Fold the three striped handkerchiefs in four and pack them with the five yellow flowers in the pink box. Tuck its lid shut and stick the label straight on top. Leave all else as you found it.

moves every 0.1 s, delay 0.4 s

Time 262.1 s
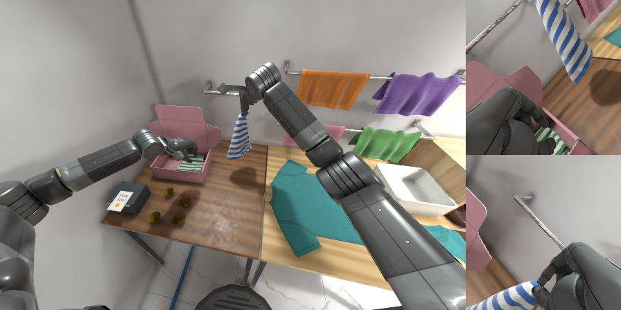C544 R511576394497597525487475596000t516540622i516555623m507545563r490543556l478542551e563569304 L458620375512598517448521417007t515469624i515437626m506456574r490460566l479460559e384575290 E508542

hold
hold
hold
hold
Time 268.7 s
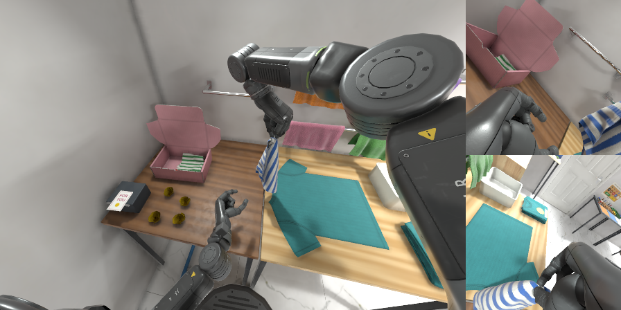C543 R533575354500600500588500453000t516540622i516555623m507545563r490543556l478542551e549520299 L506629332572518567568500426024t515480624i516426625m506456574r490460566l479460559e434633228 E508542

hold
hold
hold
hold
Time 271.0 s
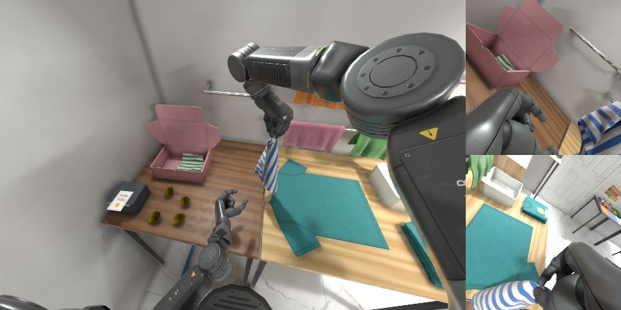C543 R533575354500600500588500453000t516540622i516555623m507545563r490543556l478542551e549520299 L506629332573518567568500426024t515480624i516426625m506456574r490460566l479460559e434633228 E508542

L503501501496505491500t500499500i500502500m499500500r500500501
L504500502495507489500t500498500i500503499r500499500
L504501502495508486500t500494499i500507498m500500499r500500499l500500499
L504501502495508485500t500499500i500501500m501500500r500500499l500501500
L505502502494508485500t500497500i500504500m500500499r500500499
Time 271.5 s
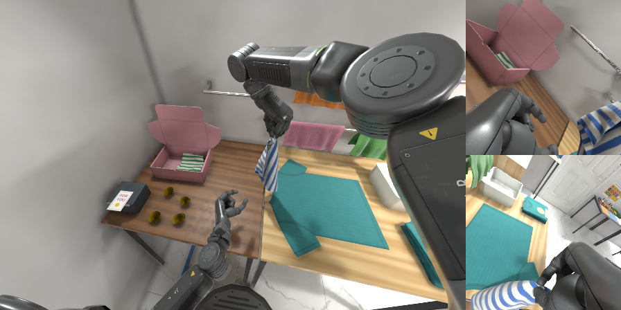C543 R533575354500600500588500453000t516540622i516555623m507545563r490543556l478542551e549520299 L507629332574516565566497425020t515477624i515429626m506456574r490460566l479460559e433633228 E508542

L505501502494509486500t500503501i500497501m500500501r500500501e495499504
L505502502495509486500e498500501
L505502502495509485500t500502500e498500502
L506502502494508485500e496500506
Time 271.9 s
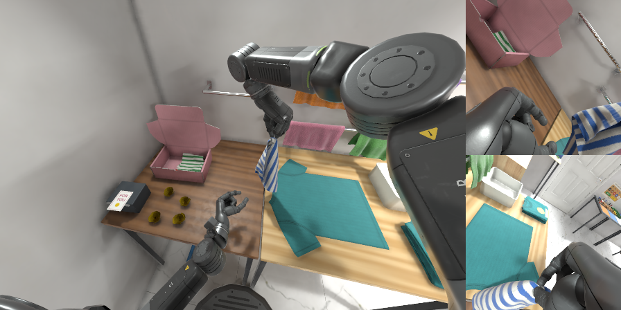C543 R533575354500600500588500453000t516540622i516555623m507545563r490543556l478542551e549519299 L508630333582506557557481420014t515474624i515433624m506456573r490460565l479461559e430633231 E508542

L506501502494508485500e495499508
L506502502495509486500e493499510
R501500499 L506502502495509486500e492499512
L506502502495509485500e491499514
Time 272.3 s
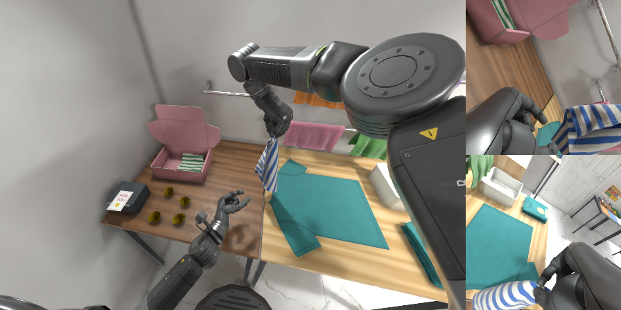C543 R533575354500600500588500453000t516540622i516555623m507545563r490543556l478542551e549520299 L511630333588493546541464416017t515476624i516431625m506456574r490460566l478461559e428633232 E508542

L506502501494508485500
L506502502494509485500
L506502502494509486500
L506502502495509486500
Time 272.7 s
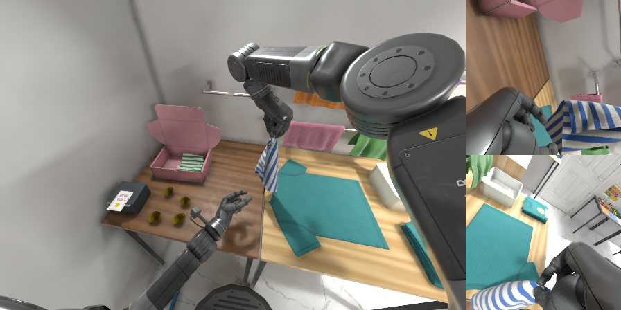C543 R533575354500600501588500453000t516540622i516555623m507545563r490543556l478542551e549520299 L513631334590478537523451416018t515476624i516430625m506456574r490460566l478461559e426633236 E508542

L506502501495508486500
L507502501495508485500e491495525
L508502501494509485500
L506502502494509485500
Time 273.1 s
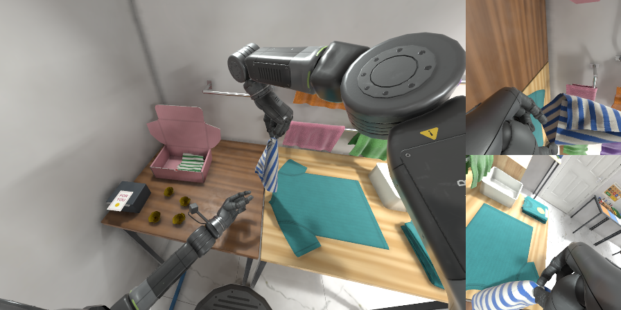C543 R533575354500600501588500453000t516540622i516555623m507545563r490543556l478542551e549519299 L515631335588462529501442419018t515476624i516430625m506456574r490460566l478461559e422632243 E508542

L506502502494509486500
L507502501495508486500e498493528
L507501501495508487500e500492528
L505501500496506490500e500493523
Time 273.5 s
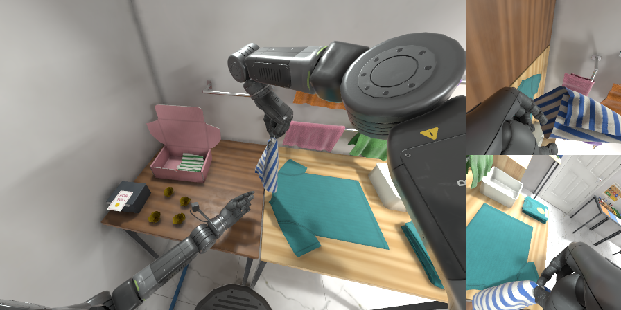C543 R533575354500600500588500453000t516540622i516555623m507545563r490543556l478542551e549519299 L518631335581446523480438424018t515476624i516430625m506456574r490460566l478461559e419630252 E508542

L503500500497505493500e501494517
L502500499499502496500
L502499499500501498500
hold
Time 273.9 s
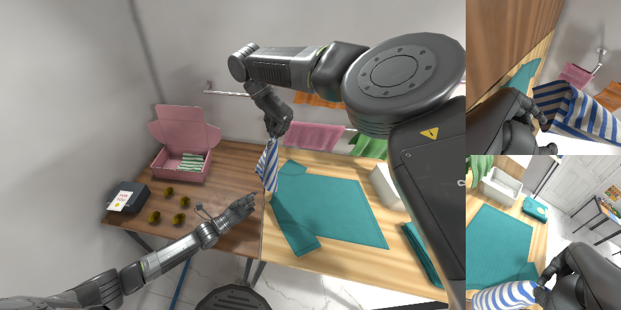C544 R533575354500600500588500453000t516540622i516555623m507545563r490543556l478542551e550519298 L520632336572433519460438433018t515476624i516430625m506456574r490460566l478461559e418627263 E508542

L501499499
hold
hold
hold
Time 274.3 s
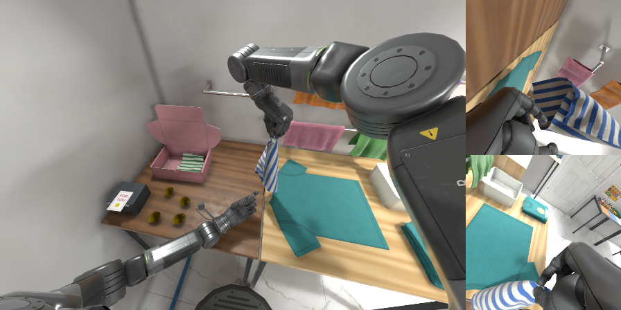C543 R533575354500600500588500453000t516540622i516555623m507545563r490543556l478542551e550519298 L520632336567428518453440436018t515476624i516430625m506456574r490460566l478461559e419626267 E508542

L500499503500501500500
L499499507501502500500e497493516
L498500512502504501500e496488526
L498500516503505501500e498486529
L500500517503506501500e502485530
L501499517503506500500e504484531
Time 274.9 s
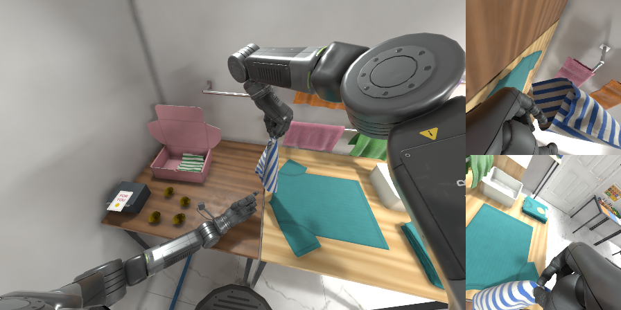C543 R533575354500600500588500453000t516540622i516555623m507545563r490543556l478542551e550520298 L520632336567428517452440436018t515476624i516430625m506456574r490460566l478461559e419626268 E508542

L502499515503506500500e506484529
L503499515503506501500e509486526
L507499513e512489521
L511498511501502501500e514493516
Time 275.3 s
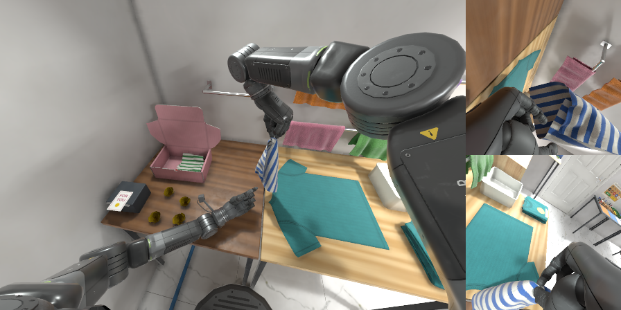C544 R533575354500600500588500453000t516540622i516555623m507545563r490543556l478542551e550519298 L520633342569428511449441437018t515476624i516430625m506456574r490460566l478461559e418621278 E508542

L516498508
L517496507
L514494504500500500500
L508491502
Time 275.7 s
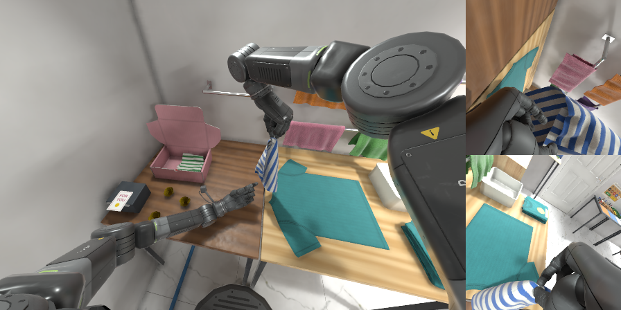C544 R533575353500600500588500453000t516540622i516555623m507545563r490543556l478542551e550519298 L521633348570428503444443439018t515476624i516430625m506456574r490460566l478461559e421615289 E508542

L503490500
L501490499
L501493499
hold
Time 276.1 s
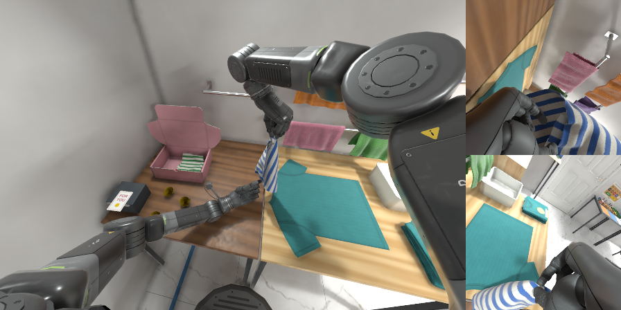C544 R533575353500600500588500453000t516540622i516555623m507545563r490543556l478542551e549519298 L526632351570428502444443440018t515476624i516430625m506456574r490460566l478461559e427614292 E508542

hold
hold
Lt500495500i500504500
hold
